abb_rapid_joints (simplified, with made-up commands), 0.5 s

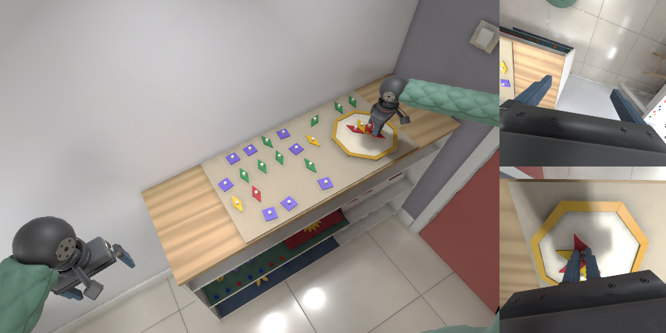R joints 41 73 -52 98 75 -81 13, 689 -604 66, 0 0 -100, -16 99 0, 11. L joints 82 72 -75 122 92 -97 49, 626 395 324, 0 0 -100, 0 100 0, 110. Torso joints 798. Base. Camera 264 186 990, 51 -26 -82, -55 -83 -8
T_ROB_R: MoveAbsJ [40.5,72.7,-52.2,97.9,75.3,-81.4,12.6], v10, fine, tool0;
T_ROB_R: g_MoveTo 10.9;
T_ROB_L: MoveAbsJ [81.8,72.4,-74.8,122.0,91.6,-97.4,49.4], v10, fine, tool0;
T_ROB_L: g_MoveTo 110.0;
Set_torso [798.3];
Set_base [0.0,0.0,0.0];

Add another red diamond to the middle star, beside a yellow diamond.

T_ROB_R: MoveAbsJ [40.2,73.1,-52.2,97.8,75.4,-80.9,12.2], v20, fine, tool0;
T_ROB_R: g_MoveTo 0.0;
